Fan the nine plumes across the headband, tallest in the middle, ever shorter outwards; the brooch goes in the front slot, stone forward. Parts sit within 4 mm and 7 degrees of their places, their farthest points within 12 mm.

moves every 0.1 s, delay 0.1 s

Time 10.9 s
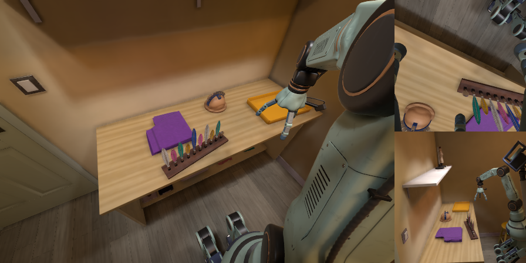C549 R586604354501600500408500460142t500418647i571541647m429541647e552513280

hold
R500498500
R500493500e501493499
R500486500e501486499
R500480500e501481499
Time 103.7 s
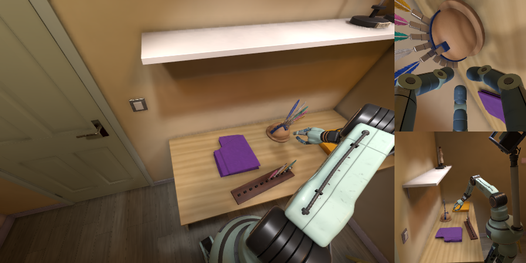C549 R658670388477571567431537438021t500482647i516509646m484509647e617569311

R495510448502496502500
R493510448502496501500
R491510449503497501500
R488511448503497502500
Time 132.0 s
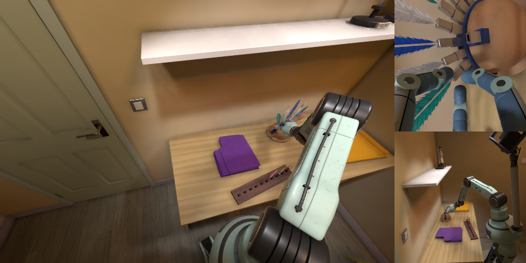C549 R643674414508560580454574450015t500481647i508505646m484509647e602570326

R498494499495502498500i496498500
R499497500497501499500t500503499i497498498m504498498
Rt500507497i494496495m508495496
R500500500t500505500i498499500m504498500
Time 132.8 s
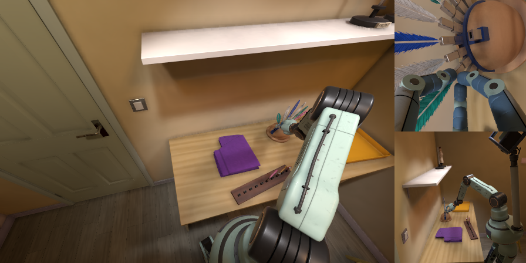C549 R643672413512565575455571446004t500486647i504502647m489507647e598565326

Rt500501500i504503500m500499500
Rt500491500i514508500m492504500
hold
hold
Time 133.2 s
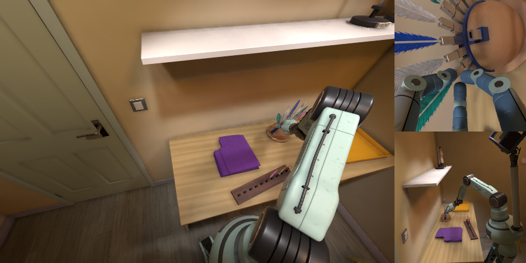C549 R643672413512565575455571446013t500484647i511506647m487507647e598565326

Rm497502500
hold
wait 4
R500500501t500506500i495497500m505497500
R499500502500500499500
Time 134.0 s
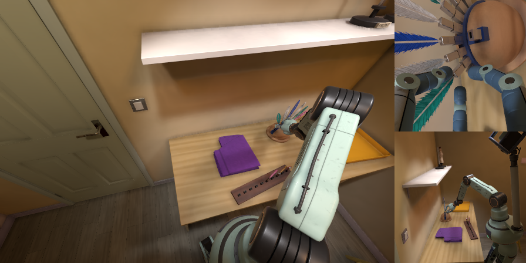C549 R643672413512565575455571446024t500480647i518510647m482510647e598565326

R499501503t500506500i495497500m505497500
R499500503t500506499i494497499m506497499
R499500503t500506499i495497499m505497499
R499500504t500506500i495497500m505497500
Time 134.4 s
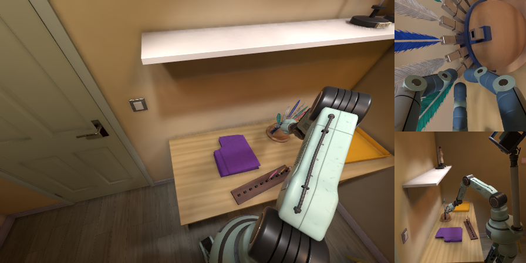C549 R642673414512565575455571446008t500488647i511506647m489506647e598565327

R499501505t500505500i496498500m504498500
R499500506t500505500i496498500m504498500
R499500504t500502499i498499499m502499499
Rt500504498i494496497m506496497
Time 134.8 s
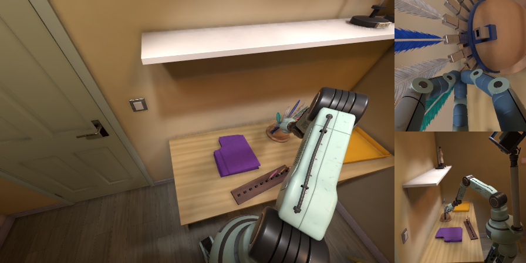C549 R642673417512565575455571446000t500493647i508505647m493505647e597566328

Rt500505498
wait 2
R501501501t500506497i492495496m508495496
R501503501t500511494i486492492m513492492
R501504501t500508496i490494494m510494494
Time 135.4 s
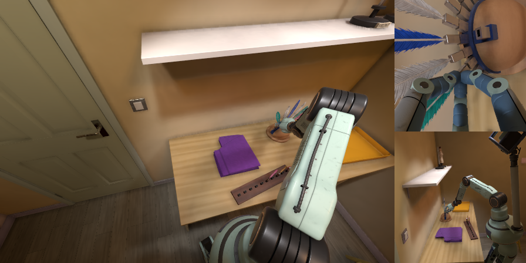C549 R642673417512565575455571446000t500494647i506504647m493504647e597566328

R502505501t500506496i492495495m508495495
R502505502
R500500501
Rt500507497
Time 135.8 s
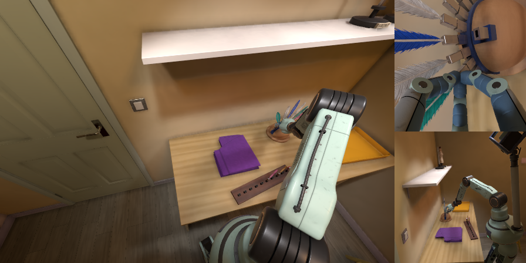C549 R642674417512564576455572446000t500493647i506504647m493504647e598567328

Rm509495495
Rm508495496
hold
hold
R500498497
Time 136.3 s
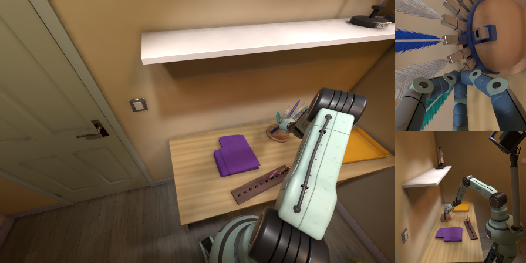C549 R642673417512565575455571446000t500494647i506504647m493504647e597567328

R500496493i493495496
R502494486t500502498i497497497m504498497
R503493479t500494499i504502499m496502499
R502492467499500502500t500489500i509505500m491505500
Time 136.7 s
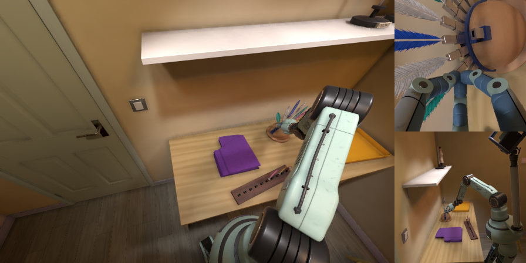C549 R642672412513564575455572446000t500493647i507504647m493504647e598564326

R500491458499499504500t500490500i509505500m491505500
R497491451500498506500
R495493449500497507500
R494494449500497508500t500499500
